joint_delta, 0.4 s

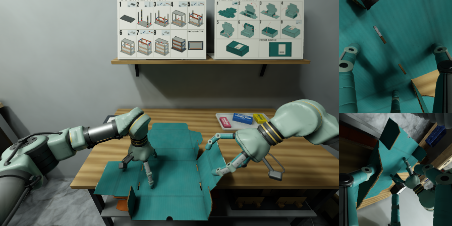R joints 72 60 -56 122 -95 84 124, 418 -151 160, 7 68 -73, -6 74 67, 84, tips 0 -50 147, 43 25 147, -43 25 147. L joints 79 27 -80 97 -139 118 119, 505 106 15, 0 0 -100, 1 100 0, 142, tips 0 82 147, 71 -41 147, -71 -41 147. Torso joints 281. Base. Head 0 31. Camera 114 -2 520, 86 0 -52, 0 -100 0

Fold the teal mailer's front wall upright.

R620484417589357642467520t500490500i508505500m491505500 L491501498502494492504491t500498501i493502503m503500502 B500500500 E501501
